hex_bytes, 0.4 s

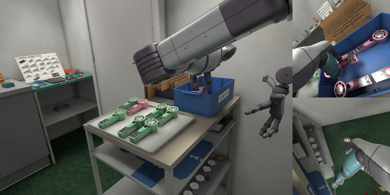R 505 448 810, -81 58 -11, 58 81 -9, 119, tips 21 -14 152, 30 130 154, 6 130 155. L 268 322 963, -3 100 -6, 81 -1 -59, 10, tips 22 -37 153, 24 -78 155, 9 -56 78. Base. Camera 1237, -2 33 94, 100 7 0

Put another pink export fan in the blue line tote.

80080080080080080000080080080080080080080080080081E7F7A587F77FA801FFF800800800800800800800800800800800800
